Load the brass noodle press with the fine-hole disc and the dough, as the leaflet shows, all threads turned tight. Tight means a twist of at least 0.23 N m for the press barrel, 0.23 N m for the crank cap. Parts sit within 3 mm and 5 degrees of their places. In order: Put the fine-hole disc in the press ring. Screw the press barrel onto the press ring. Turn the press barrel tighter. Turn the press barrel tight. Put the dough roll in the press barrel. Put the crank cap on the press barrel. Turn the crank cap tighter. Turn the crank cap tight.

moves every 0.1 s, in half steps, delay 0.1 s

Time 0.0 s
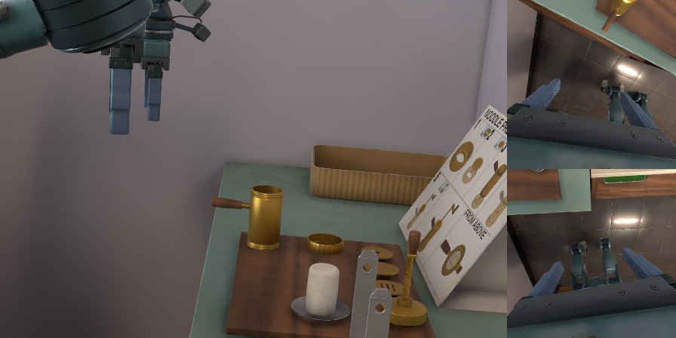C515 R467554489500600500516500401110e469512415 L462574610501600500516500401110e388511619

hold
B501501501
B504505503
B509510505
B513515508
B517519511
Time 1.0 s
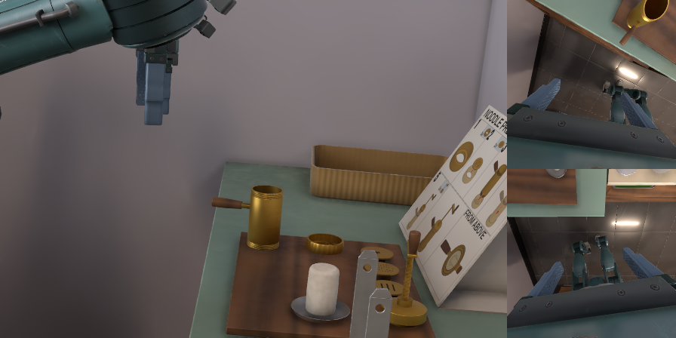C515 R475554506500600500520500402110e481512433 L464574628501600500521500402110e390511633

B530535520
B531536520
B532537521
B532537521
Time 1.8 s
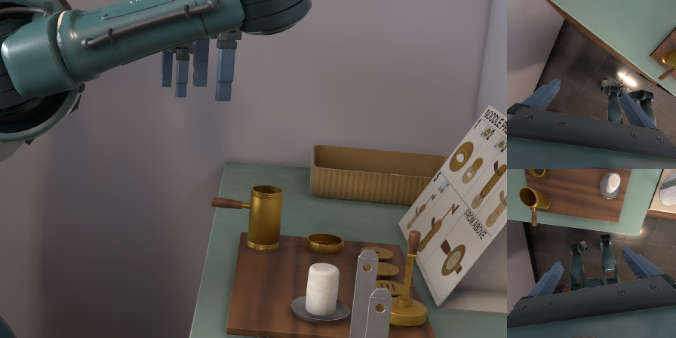C515 R492554555500600500532500405110e507512483 L466574674501600500533500406110e392511670

B524528517
B521524514
B518521512
B515517509
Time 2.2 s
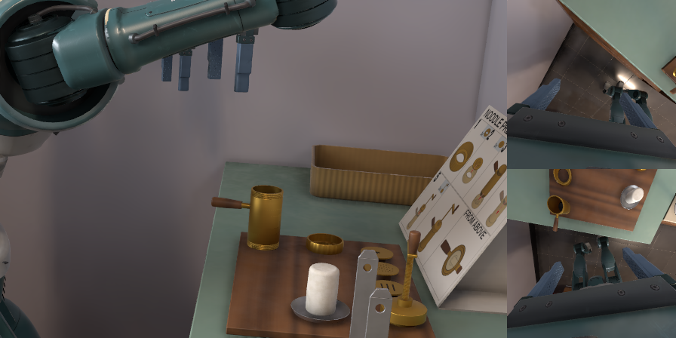C515 R497554575500600500537500407110e515512504 L465574693501600500538500407110e391512685

B511512507
B506507504
hold
hold
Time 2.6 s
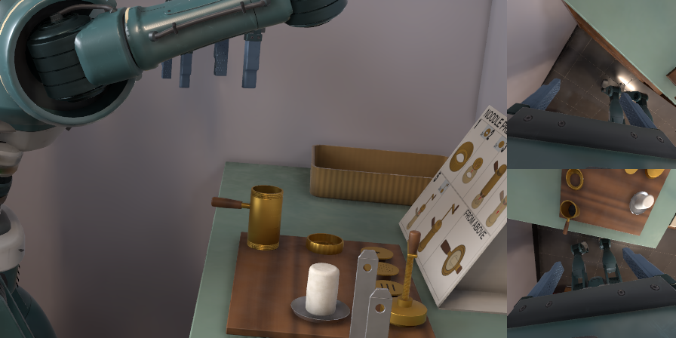C515 R499554585500600500539500408110e519512514 L465574702501600500540500408110e390511692

hold
hold
hold
hold
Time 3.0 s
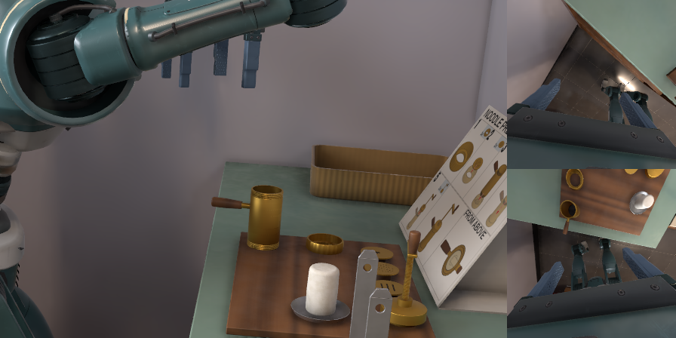C515 R498554584500600500539500408110e519512513 L465574701501600500540500408110e390511692

R503502499500500500468
R513512499500504500500
R526526499500512500500
R550548497500524500500
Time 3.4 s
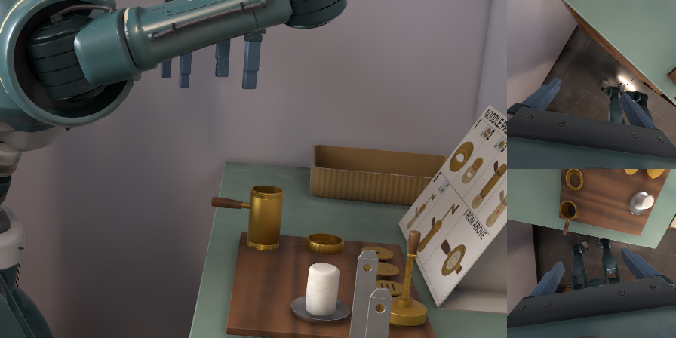C515 R500556584500600500537500407096e519514513 L465574701501600500540500408110e390511692

R570566496500534500500
R581576494500540500500
R585580495502546501500
R585582495502550501500
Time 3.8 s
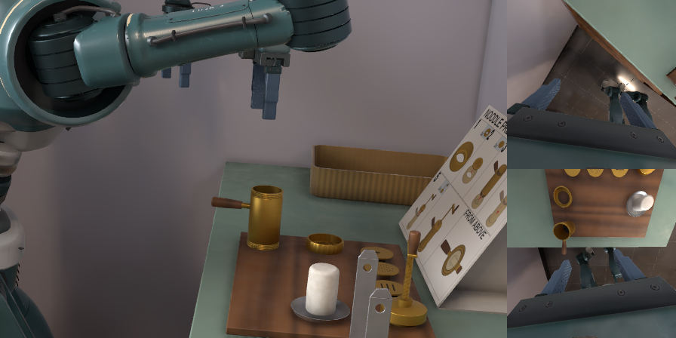C515 R514568583500600500515500401078e521521509 L465574701501600500540500408110e390511692

R588582494501552498500
R588582494501552498500e505534498
R587582496500552500500e504530506
R587580496500552500500e505536515
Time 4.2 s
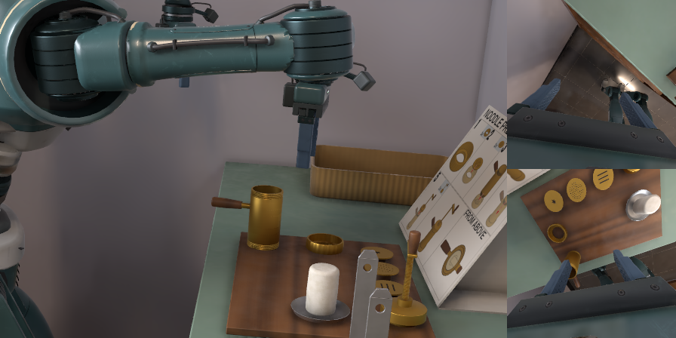C515 R533587581499600500476500403078e523530507 L465574701501600500540500408110e390512692

R587580496501552498500
R585580495501548498500
R582578496501544498500
R573568499501536498500
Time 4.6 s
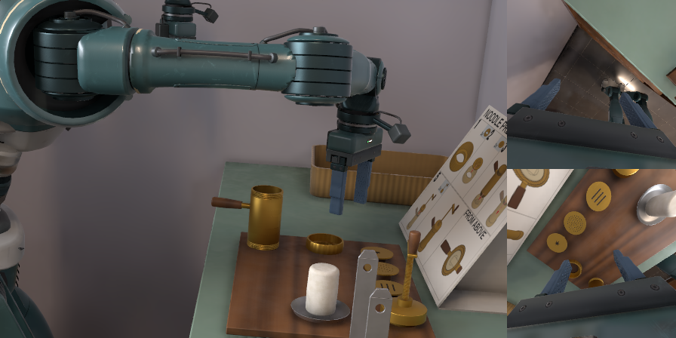C515 R551605579499600500441499419078e524538511 L465574701501600500540500408110e390512692

R560554499501528498500
R540536500501518498500
R523520502503510499500
R510508502
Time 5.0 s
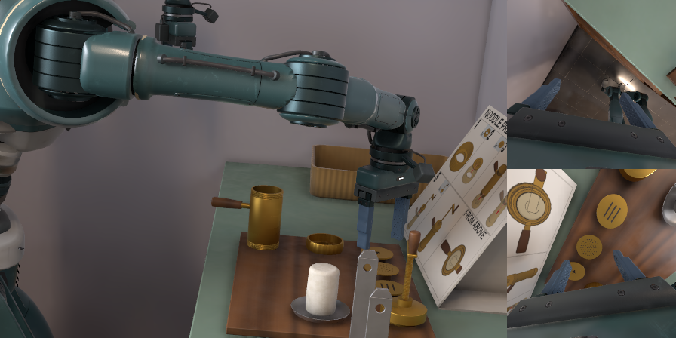C515 R564618578500600499425499434078e524546518 L465574701501600500540500408110e390512692

R504502501
hold
hold
hold
R500512500
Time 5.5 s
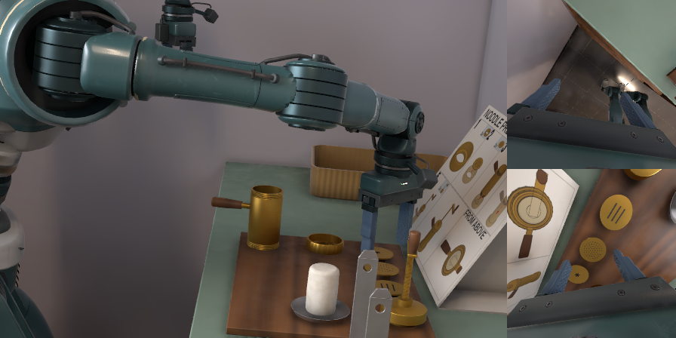C515 R566619578500600500424500435078e524547519 L465574701501600500540500408110e390512692

R501524498498500499500
R499538497
R499542497500500500494
R501532498500500500500
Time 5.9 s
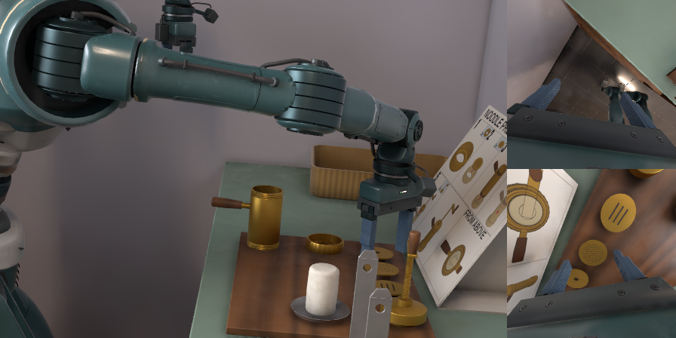C515 R566624578500600499424500435078e523549520 L465574701501600500540500408110e390512692

R500518500
R499508502
hold
hold
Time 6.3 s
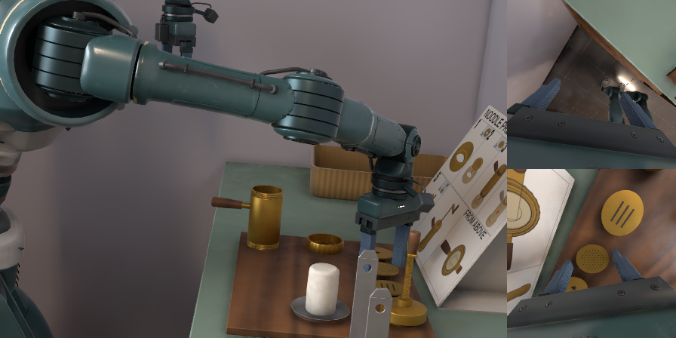C515 R566629578500600499424500435072e523552521 L465574701501600500540500408110e390512692

R500500500500500500479
hold
hold
hold
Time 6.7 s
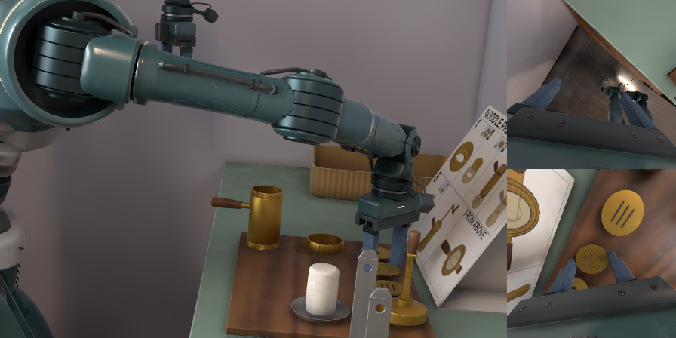C515 R566629578500600499424500435057e523552521 L465574701501600500540500408110e390512692

hold
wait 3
R499482502500496500500
R492466510500490500500
R470464540500466500500
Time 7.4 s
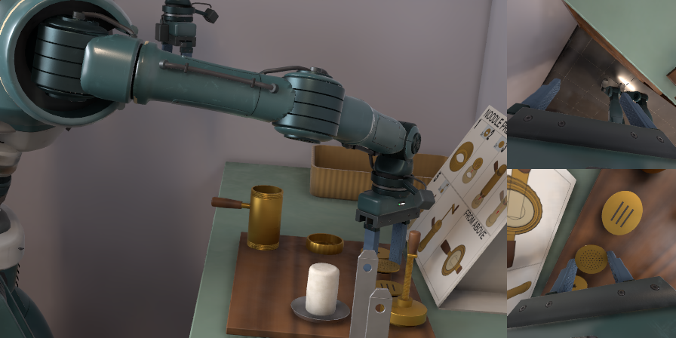C515 R566626578500600499425500434056e523551520 L465574701501600500540500408110e390512692

R448476570499442502500
R438488588497426501500
R437496590500422500500
R442502581500432500500
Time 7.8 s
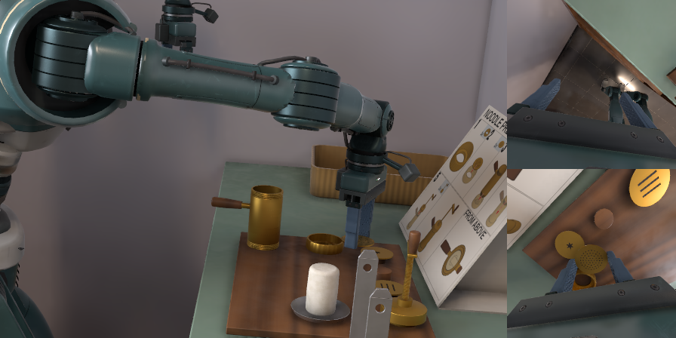C515 R554622594500600499462499407056e522549528 L465574701501600500540500408110e390512692

R452504567500446500500
R467502548500464500500
R481500529502482501500
R491500512502492501500
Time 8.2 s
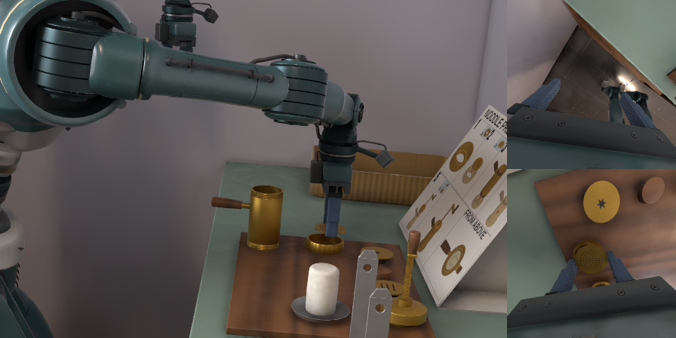C515 R546622607500600499497499400056e519550539 L465574701501600500540500408110e390512692

hold
hold
R500500500
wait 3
R497510501
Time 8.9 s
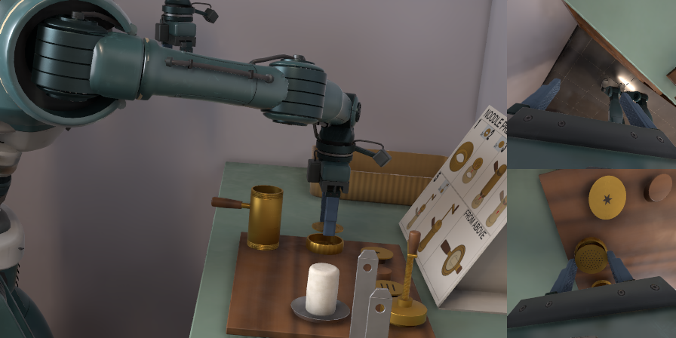C515 R545622608499600499499499400056e519550540 L465574701501600500540500408110e390512692

R495520502
R497522501
R500518500501500498500
hold
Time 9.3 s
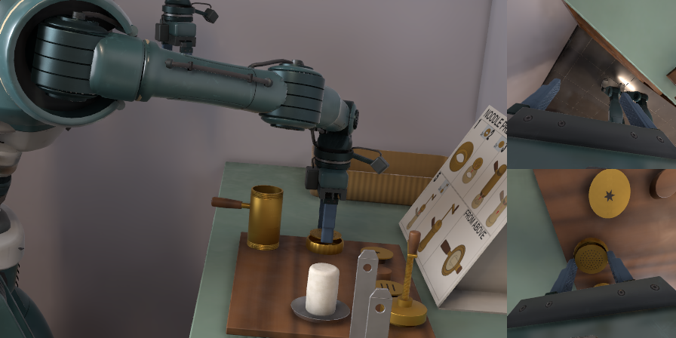C515 R544627608500600500499500400056e519552541 L465574701501600500540500408110e390512692

R500502500498500499510
R500500500500500500508
R500500500500500500500
hold
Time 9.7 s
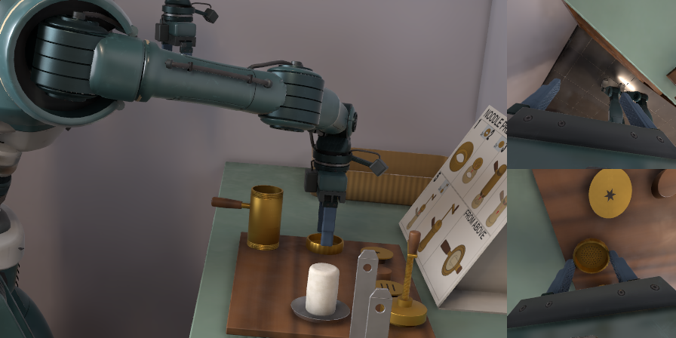C515 R544627608500600499499499400064e518552541 L465574701501600500540500408110e390512692

hold
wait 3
R500484500500498500514
R498466499500496500500
R494438500500488500500
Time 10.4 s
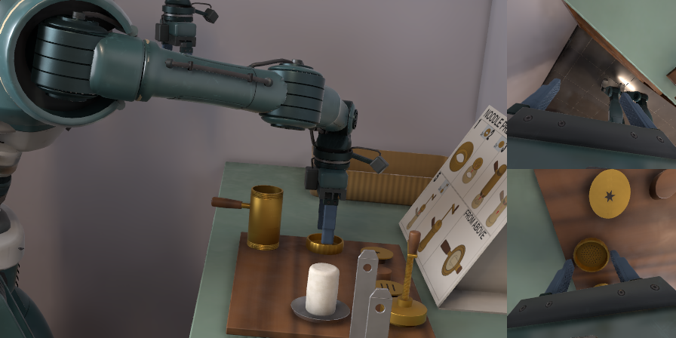C515 R544625608500600499500499400073e519552541 L465574701501600500540500408110e390512692

R485416499500480500500
R467404498500472500500e511440481
R444410496499468502500
R422432492497470501500
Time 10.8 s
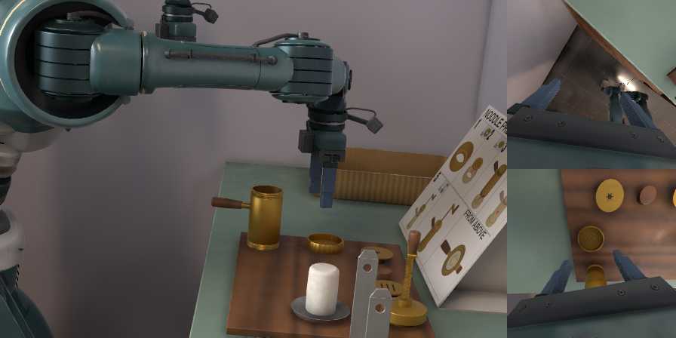C515 R539606608501600500517500402078e521542537 L465574701501600500540500408110e390512692

R410456495500472500500
R415480494499476502500
R431496496499482502500
R458510499499490502500
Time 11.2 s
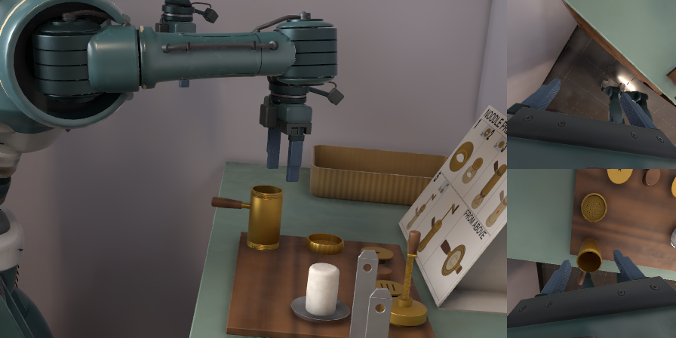C515 R521598607500600499537499407078e522535534 L465574701501600500540500408110e390512692

R478516501499494502500
R492512499
hold
hold
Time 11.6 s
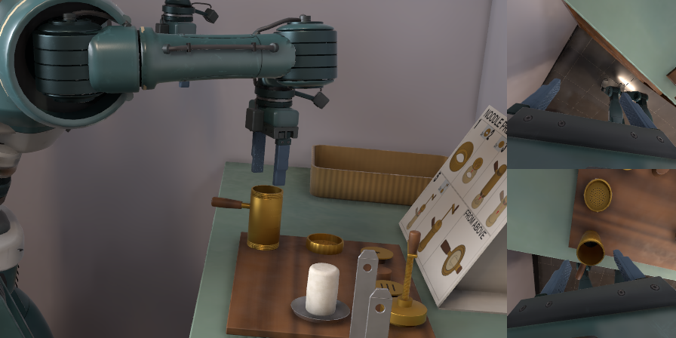C515 R516600607500600499540499409078e522536534 L465574701501600500540500408110e390512692

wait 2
R501516503
R503534503
R501550503
R501556503503500499494
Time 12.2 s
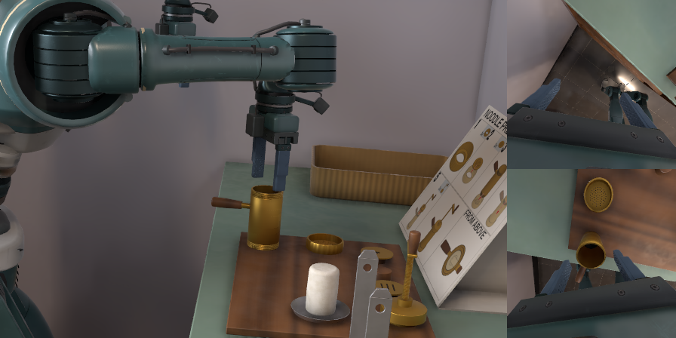C515 R517604608500600499540499408078e522538534 L465574701501600500540500408110e390512692

R500544500
R500526500500500500500
R500512500
hold
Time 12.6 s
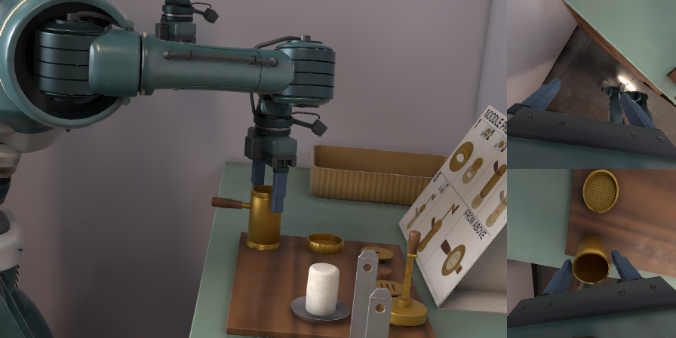C515 R517613608500600499540499408072e521543535 L465574701501600500540500408110e390512692

hold
R500500500500500500475
hold
hold
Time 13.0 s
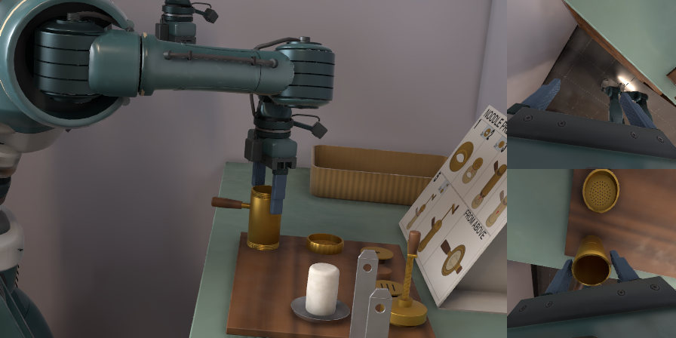C515 R517614608500600499540499408063e521543535 L465574701501600500540500408110e390512692

hold
hold
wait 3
R500486500
R506470500
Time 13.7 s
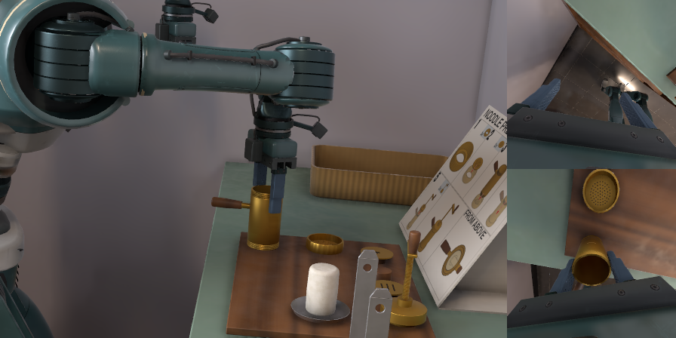C515 R517614608500600499540499408057e521543535 L465574701501600500540500408110e390512692

R533456502
R565450503500504500500
R588460505502506501500
R597476504503506499500
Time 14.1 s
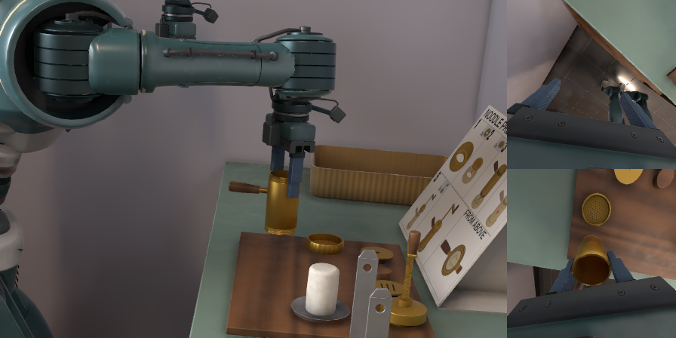C515 R527605608500600499539499408057e522539535 L465574701501600500540500408110e390512692

R587494502
R567506503500502500500
R540514502500502500500
R516514502
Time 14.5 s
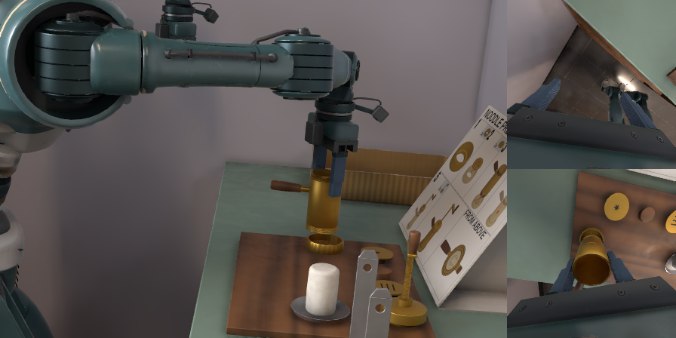C515 R544605608499600500536500407057e521540537 L465574701501600500540500408110e390512692

R504508500
hold
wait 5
R499500502
R499504502
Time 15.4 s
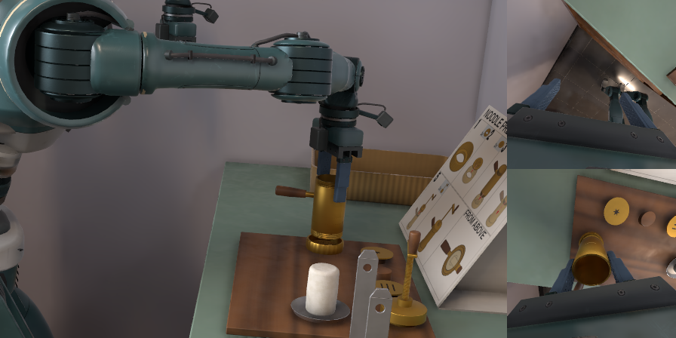C515 R545607608500600500536500407057e521542538 L465574701501600500540500408110e390512692

R497510501
R497514501
R497516501
R500514500
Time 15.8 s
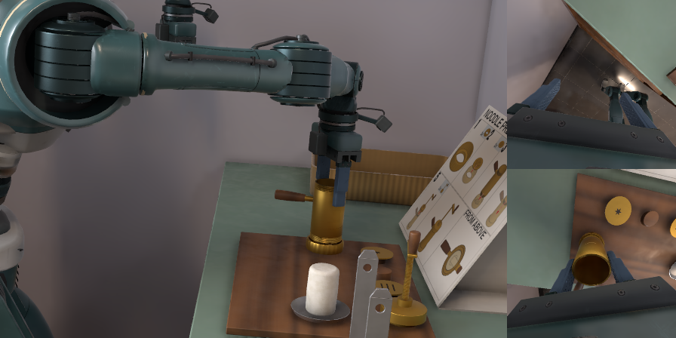C515 R545609609500600500536500407057e520543539 L465574701501600500540500408110e390512692

R500508500
R500506500
hold
hold
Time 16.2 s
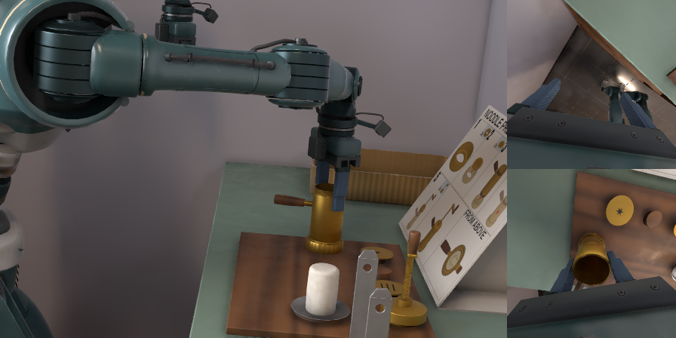C515 R545611609500600499536499407057e520544539 L464574701501600500540500408110e390512692

hold
R501506498500520500500
R499506497500546500500
R499506497502578501500
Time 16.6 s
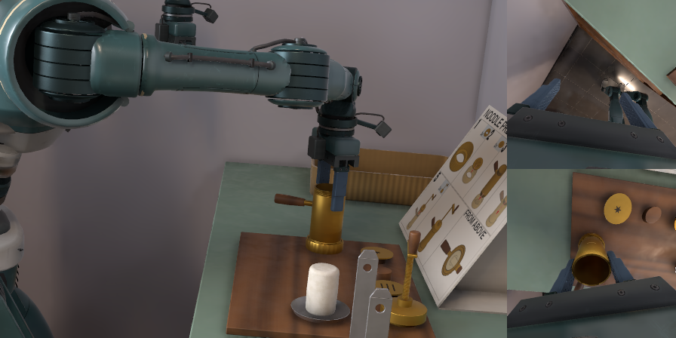C515 R545611609500600499526499403057e520544540 L464574701501600500540500408110e390512692

R499506497502602501500
R499506497499614502500
R499506497499618502500e499496497
R499506497502618501500
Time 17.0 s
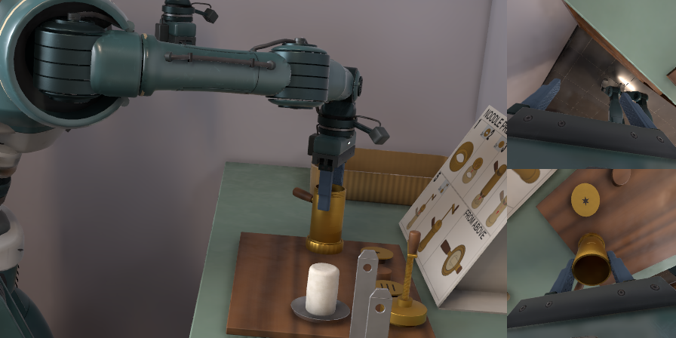C515 R545611609500600499452499413057e520544540 L465574701501600500540500408110e390512692

R499506497502618501500
R498506499500618500500
R498506499500618500500
R498506499500616500500
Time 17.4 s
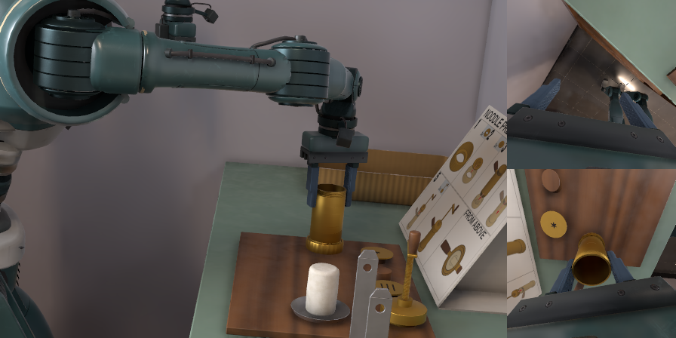C515 R545611608500600499400500494057e520543540 L465574701501600500540500408110e390511692

R498506499500616500500
R498506499500618500500
R498506499500618500500
R498506499500618500500e500492500
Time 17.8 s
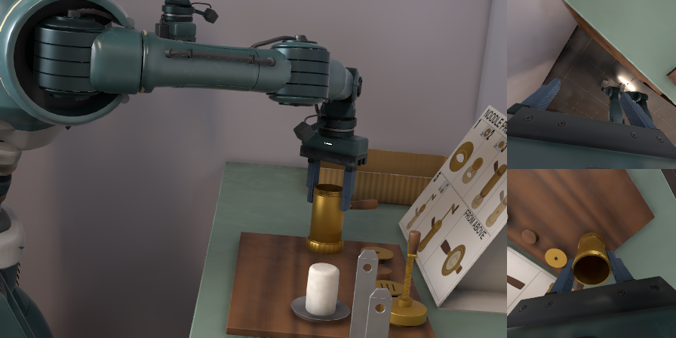C515 R544611609500600499424500565057e520543540 L464574701501600500540500408110e390511692

R498506499500618500500
R498506499500618500500
R498506499499616502500
R498506499499616502500
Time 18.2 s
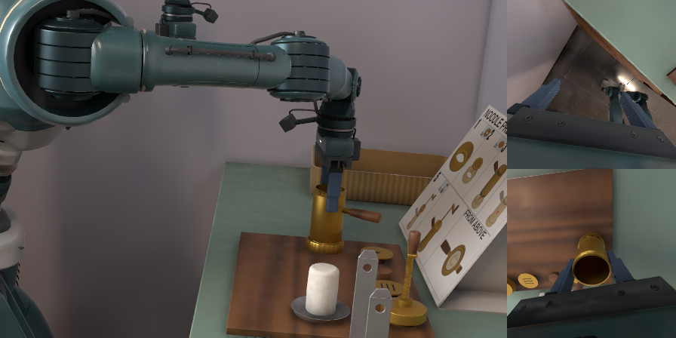C515 R544611609500600499503501600057e520541540 L465574701501600500540500408110e390511692

R498506499499618502500
R498506499499618502500
R498506499500618500500
R499506497502614501500
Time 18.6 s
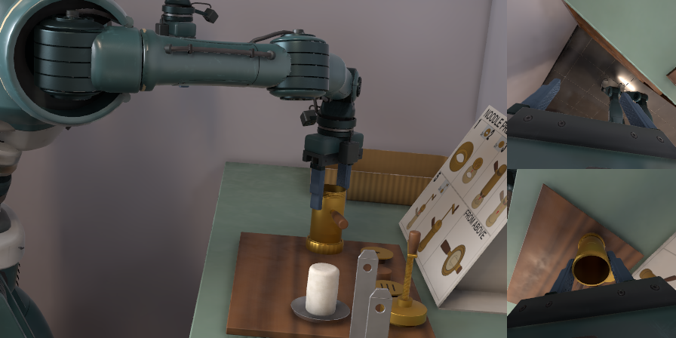C515 R544611609500600499579500561057e520541540 L465574701501600500540500408110e390511692

R501506498501604503500
R500506500499578502500
R498510499500550500513
R499508497500526500500
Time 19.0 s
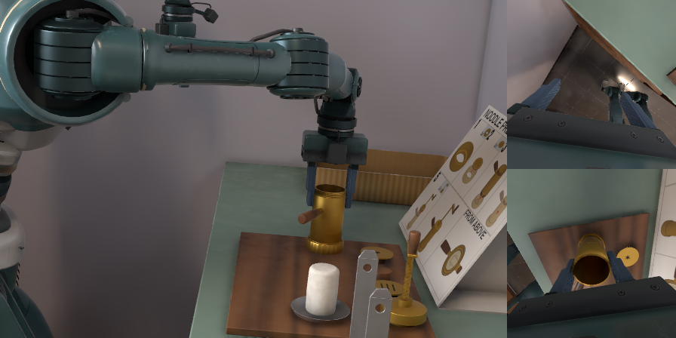C515 R545612609500600499600500498057e520541541 L465574701501600500540500408110e390511692

hold
hold
R500498500500496500500
R500490500500480500500
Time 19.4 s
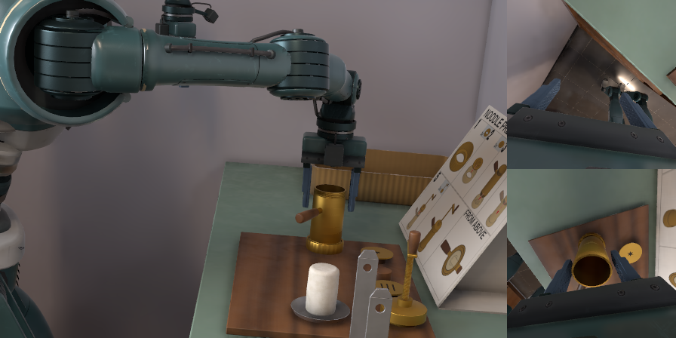C515 R544613609500600499600500491070e520541540 L465574701501600500540500408110e390511692

R500480500500458500500
R500476500500428500500
R500478500500402500500
R500488500500390500500
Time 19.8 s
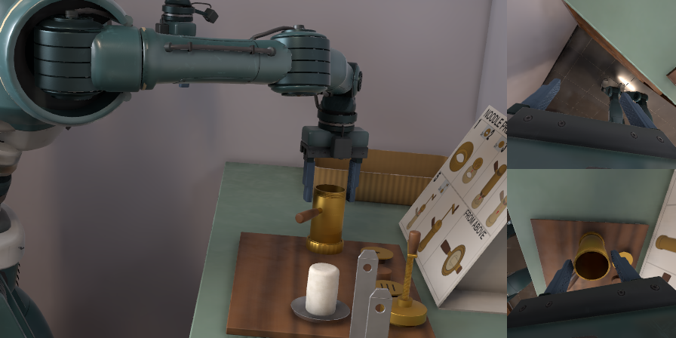C515 R544608609500600499595500532070e520539540 L465574701501600500540500408110e390511692

R498496499500386500500
R498500499500386500500
R500500500500386500500
R502500501500386500500
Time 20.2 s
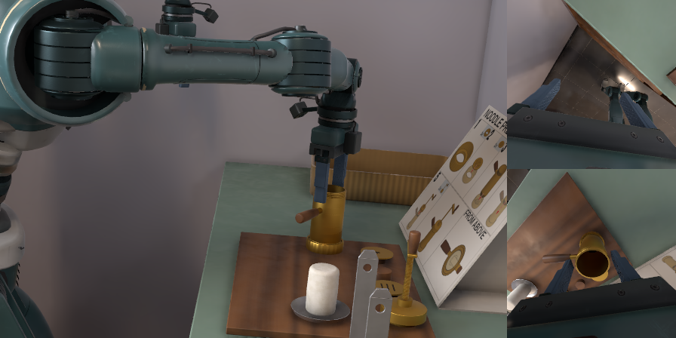C515 R544607609500600499537501593070e520540539 L465574701501600500540500408110e390511692

R502502501500386500500
R500502500500384500500
R498500499500384500500
R500500500501386498500
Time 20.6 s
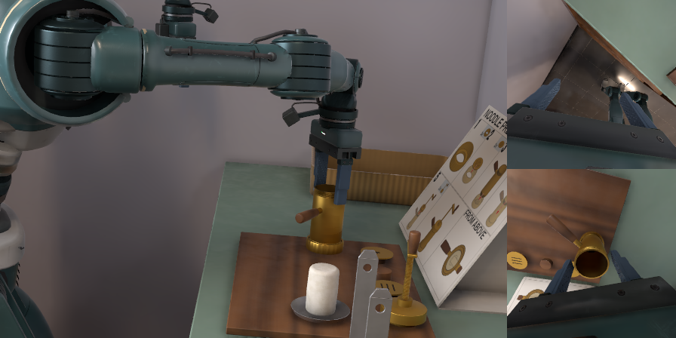C515 R544607609499600499453500588070e520541539 L465574701501600500540500408110e390511692

R500500500501386498500
R500500500500386500500
R500500500500386500500
R500500500500384500500
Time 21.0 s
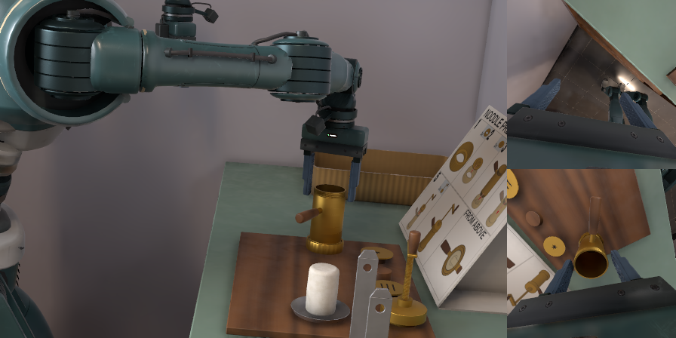C515 R544607609500600499402500521070e520541539 L465574701501600500540500408110e390511692

R500500500500384500500
R502500501500386500500e499494502
R500500500500386500500
R500498500501386498500
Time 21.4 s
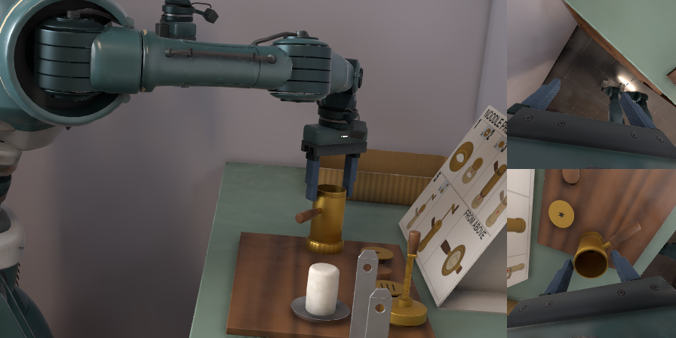C515 R544607609500600500421499439070e520541539 L465574701501600500540500408110e390511692

R500500500501386498500
R500500500498386499500
R500500500498384499500
R500500500500384500500
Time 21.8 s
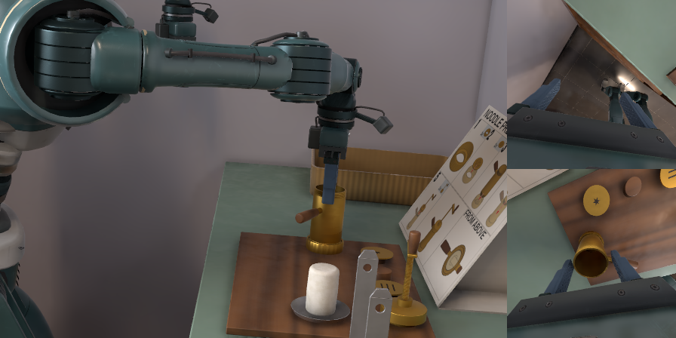C515 R544607609500600499507499400070e520542539 L465574701501600500540500408110e390511692

R500500500500386500500
R500500500500390500500
R500500500500398500500
R500502500500424500500
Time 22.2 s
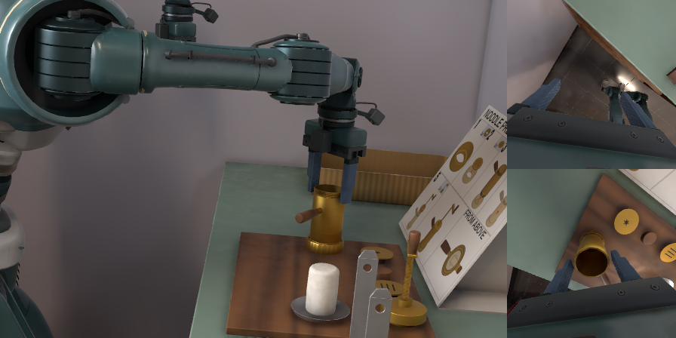C515 R544607609500600500572500431070e520542539 L465574701501600500540500408110e390511692

R500502500498454499480
R500500500498478499500
hold
hold
